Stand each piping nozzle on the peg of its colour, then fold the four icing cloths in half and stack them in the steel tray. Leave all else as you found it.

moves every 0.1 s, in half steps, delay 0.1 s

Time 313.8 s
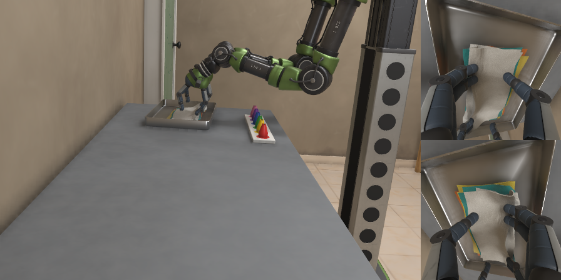C516 R487582685479598502597521487044t500469646i512530647m488530647e598543706 L483582646479598502402479503044t500531646i512470647m488470647e591543611

R524502499 L522502499
R518500499 L518502499
R514500499 L512500499
L508500500
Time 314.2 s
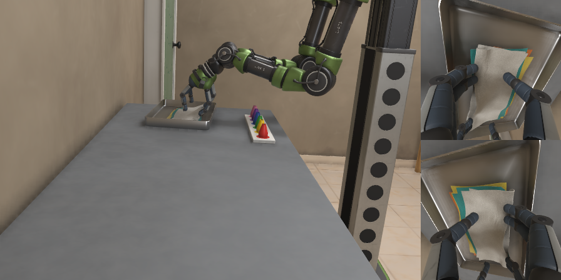C516 R491582685479598502597521487044t500469646i512530647m488530647e601544707 L486582646479598502402479503044t500531646i512470647m488470647e594544610

hold
hold
hold
R504494500 L504494500
R506490500 L506488500
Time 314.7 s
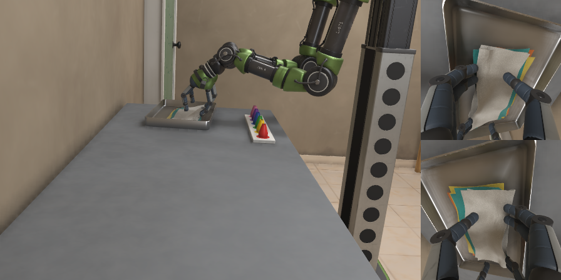C516 R491582685479598502597521487044t500469646i512530647m488530647e602544707 L487583646479598502402479503044t500531646i512470647m488470647e594544609

R510478499 L508478500
R512468497 L512468499
R514456497 L514456499
R514446499 L514446497
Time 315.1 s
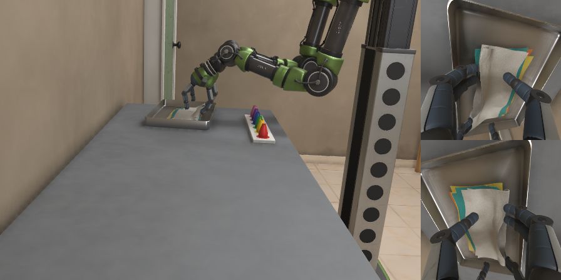C516 R492579685479598502597521487044t500469646i512530647m488530647e602544707 L488580646479598502402479502044t500531646i512470647m488470647e595544609

R516438503 L514436495
R518432507t500497500i500502500m500502500 L516430491t500503500i500498500m500498500
R523432517 L521432479
R529436526500502502500t500496500i500504500m500504500 L528438466500498500500t500503500i500497500m500497500
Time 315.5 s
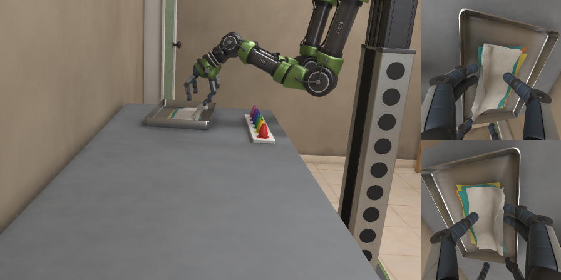C516 R495570685479598502597521487044t500469646i512530647m488530647e602544707 L490571645479598502402479502044t500531646i512470647m488470647e595544609

R538446540t500496500i500504500m500504500 L534448454t500504500i500496500m500496500
R545456548500504502500i500504500m500504500 L537454446500498502500
R547462554t500496500i500504500m500504500 L537460442500498502500t500505500i500495500m500495500
R547466556498504502500t500496500i500504500m500504500 L539464440500498502500t500503500
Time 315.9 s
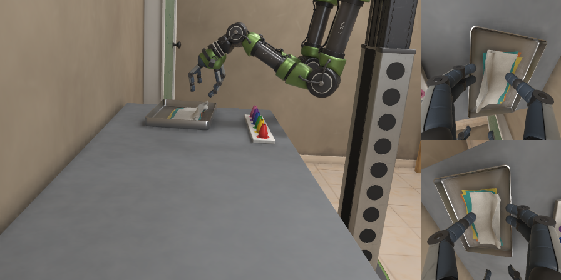C516 R500561690478598502597522486053t500464646i512534647m488534647e605545708 L494562639478598502402478502052t500535646i512466647m488466647e598544607

R547466558t500495500i500505500m500505500 L539464438500496502500t500505500i500495500m500495500
R545468556 L539466438
R545466556500502502500t500495500i500505500m500505500 L539466438t500505500i500495500m500495500
R545468554 L537468440500498502500
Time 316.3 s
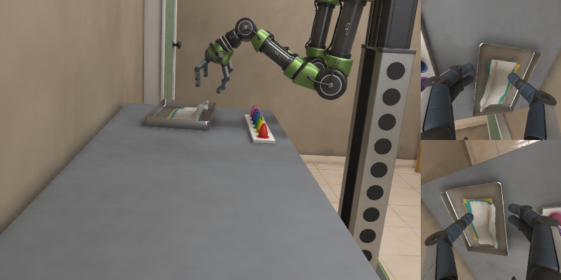C516 R507556699477597501596523484062t500460646i512539647m488539647e612545711 L500556629477597502403477500062t500540646i512461647m488461647e603545604

R543468552500504502500t500495500i500505500m500505500 L535470442t500505500i500494500m500494500
R541472546i500504500 L533472448500496502500i500496500m500496500
R536476542t500495500i500505500m500505500 L530474454t500506500i500494500m500495500
R530480534500502502500i500504500m500504500 L526478463m500496500
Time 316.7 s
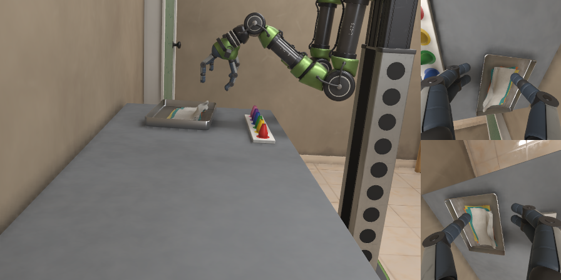C516 R514551708476597502596524483072t500455646i512544647m488544647e617546712 L506551619476597502403476499072t500545646i512456647m488456647e608546602

R521484527t500495500i500505500m500506500 L518482471t500505500i500495500m500495500
R515488517i500504500m500504500 L513488479
hold
R506496504
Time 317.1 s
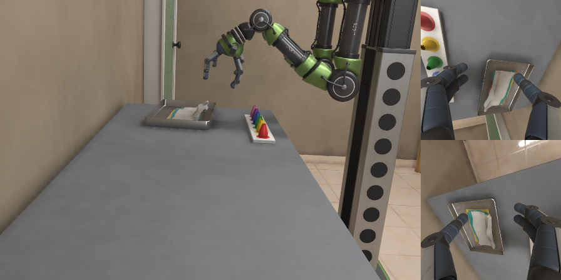C516 R517548713475597502595525482082t500450646i512549647m488549647e620546712 L509548614476597502403476498082t500550646i512451647m488451647e611546602

R504498502
hold
hold
L502498500502500500500
hold
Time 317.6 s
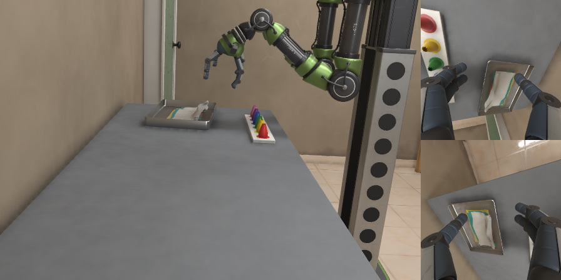C516 R518548713475597502595525482084t500449646i512550647m488550647e620546712 L509548614476597501403476498084t500551646i512450647m488450647e611546602

hold
hold
hold
hold
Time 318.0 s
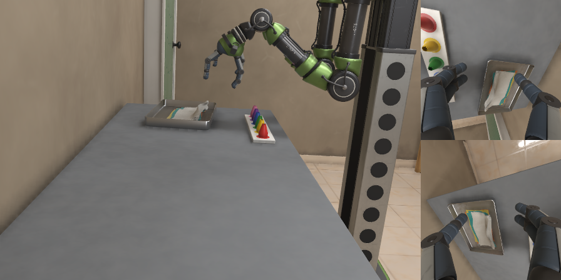C516 R518548713475597502595525482084t500449646i512550647m488550647e620546712 L509548614476597502403476498084t500551646i512450647m488450647e611546602

hold
hold
hold
hold
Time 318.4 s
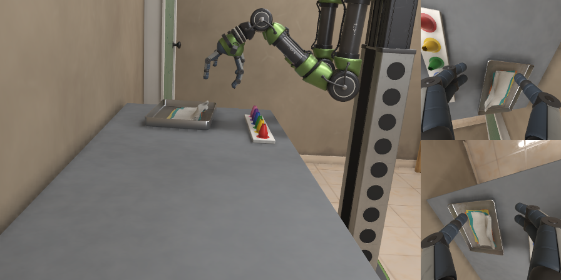C516 R518548713475597502595525482084t500449646i512550647m488550647e620546712 L509548614476597502403476498084t500551646i512450647m488450647e611546602

hold
hold
hold
hold
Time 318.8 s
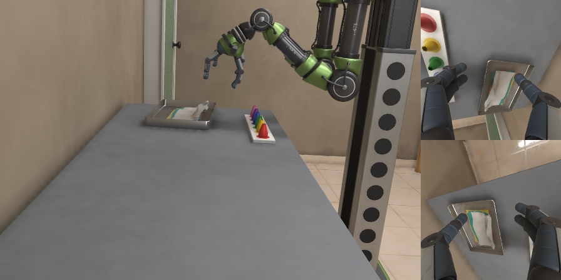C516 R518548713475597502595525482084t500449646i512550647m488550647e620546712 L509548614476597502403476498084t500551646i512450647m488450647e611546602

done
